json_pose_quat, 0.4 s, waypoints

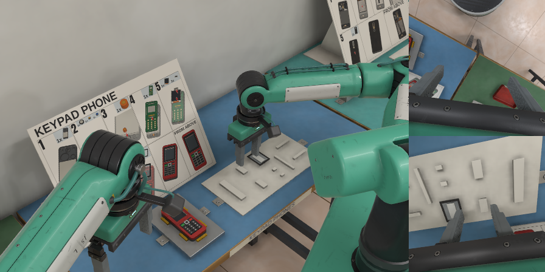R 439 -461 55, 0 0 -100, 33 94 0, 46. L 434 70 267, 0 0 -100, 0 100 0, 110. Camera 61 505 987, 35 -68 -64, -89 -46 0
{"right": {"position": [0.439, -0.461, 0.055], "rotation": [0.001, -0.167, -0.986, -0.001], "gripper": 0.046}, "left": {"position": [0.434, 0.070, 0.267], "rotation": [0.001, 0.000, -1.000, -0.001], "gripper": 0.110}}

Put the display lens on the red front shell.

{"right": {"position": [0.427, -0.513, 0.033], "rotation": [0.000, -0.168, -0.986, 0.001]}, "left": {"rotation": [0.001, 0.000, -1.000, 0.000]}}
